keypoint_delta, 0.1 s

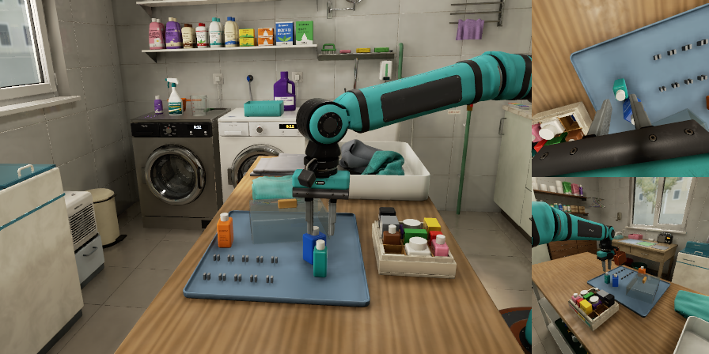R 103 359 806, 0 100 0, -98 0 22, 32. Base. Camera 1293, -1 29 96, 100 3 0

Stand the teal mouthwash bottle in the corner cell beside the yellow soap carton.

R500507500500501500500501500 B500500500
